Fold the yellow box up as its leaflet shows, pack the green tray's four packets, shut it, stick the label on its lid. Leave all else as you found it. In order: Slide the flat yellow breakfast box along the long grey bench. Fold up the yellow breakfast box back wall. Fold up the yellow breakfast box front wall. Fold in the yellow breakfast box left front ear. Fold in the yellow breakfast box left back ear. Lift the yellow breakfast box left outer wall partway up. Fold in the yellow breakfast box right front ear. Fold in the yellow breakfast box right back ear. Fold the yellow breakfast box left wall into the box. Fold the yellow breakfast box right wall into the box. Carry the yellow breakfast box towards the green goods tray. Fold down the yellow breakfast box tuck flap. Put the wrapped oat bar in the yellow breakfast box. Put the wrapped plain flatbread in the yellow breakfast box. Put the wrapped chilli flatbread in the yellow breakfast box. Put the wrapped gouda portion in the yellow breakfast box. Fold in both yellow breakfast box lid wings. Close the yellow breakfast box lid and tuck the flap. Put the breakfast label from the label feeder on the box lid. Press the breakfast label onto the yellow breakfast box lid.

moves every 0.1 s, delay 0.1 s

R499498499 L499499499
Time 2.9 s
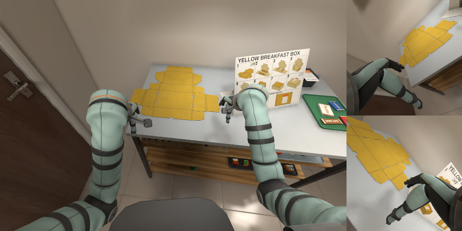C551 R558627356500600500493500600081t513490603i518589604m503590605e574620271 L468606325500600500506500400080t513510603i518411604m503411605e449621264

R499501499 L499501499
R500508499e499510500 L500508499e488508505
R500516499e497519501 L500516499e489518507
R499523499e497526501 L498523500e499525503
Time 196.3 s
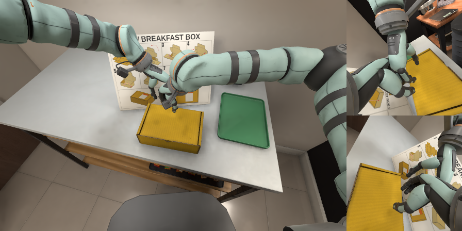C555 R498602330512599492438514577035t513515604i518564606m503563605e581549311 L491598338500598481400499496032t513484604i518440605m503438605e424521300

R494499476 Li500498500
R504498473 Li500497500
R516498475
R523498482499497499500
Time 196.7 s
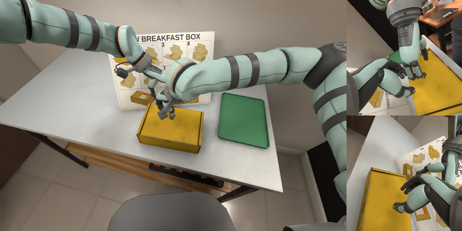C555 R497602322511599491439514578035t513515604i518564606m503563605e581548311 L491598338501598481400500496033t513484604i518439605m503438605e424521300

R525497490497492498500
R530498498495485496500
R538499504494477494500
R542500509493473492500
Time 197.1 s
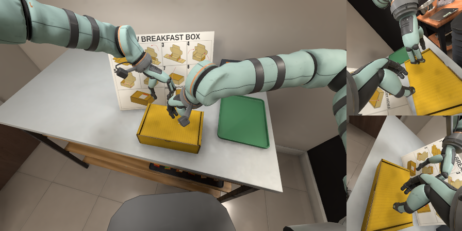C555 R508602317515598489430518569035t513515604i518564606m503563605e591547307 L491598338501598481400500496033t513484604i518438605m503438605e424521300

R540501513494473491500
R537502516495472490500
R535502518496472490500
R533503520497472489500
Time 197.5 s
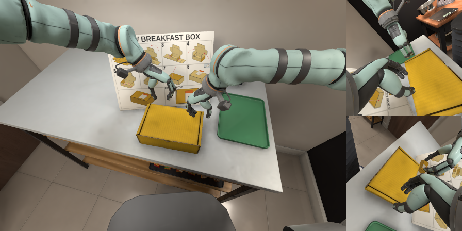C555 R526603323532594490412533534035t513515604i518564606m503563605e602546300 L491598338500598481400500496033t513484604i518438605m503438605e424521300

R531504521499472489500
R530504522500472489500
R530504523501472488500
R530505524502472488500
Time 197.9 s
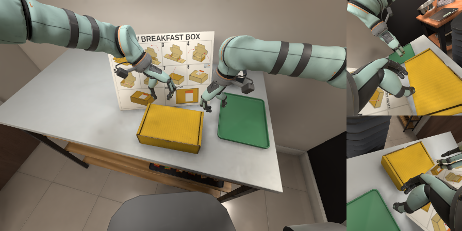C555 R541605333547588504412547495035t513515604i518564606m503563605e603547299 L491598338500598481400500496033t513484604i518438605m503438605e424521300

R529505525503472489500
R528505526505472490500
R527505527506472490500
R526505528507472490500
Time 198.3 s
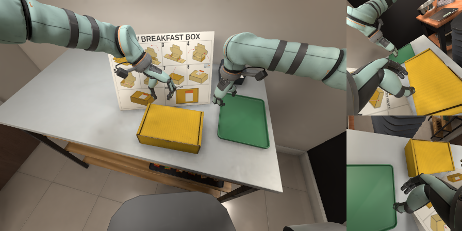C555 R554607345553580529429561463035t513515604i518564606m503563605e603549300 L491598338500598481400500496033t513484604i518438605m503438605e424521300

R526506530508472491500
R525506531509472492500
R524506533510472492500
R523506535511472493500
